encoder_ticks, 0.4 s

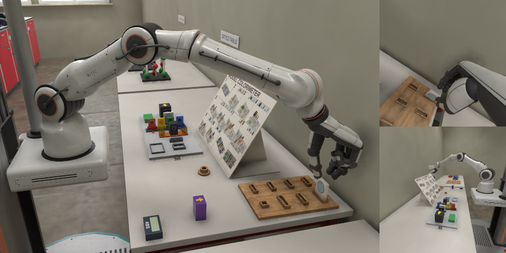R joints 31 53 55 12 49 -57, 799 -348 111, -2 -1 -100, 100 -2 -2, 25, tips 21 44 177, 33 89 178, 9 90 178, -14 57 94, -31 56 85. Torso joints 471. Base. Camera 246 -1022 592, 21 89 -40, 97 -23 -1
2399,2647,2677,2184,2607,1404,25,21,44,177,33,89,178,9,90,178,-14,57,94,-31,56,85,471,0,0,2048

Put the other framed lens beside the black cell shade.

2398,2645,2685,2199,2593,1400,25,22,43,177,33,89,178,9,90,178,-14,57,94,-30,56,85,471,0,0,2048
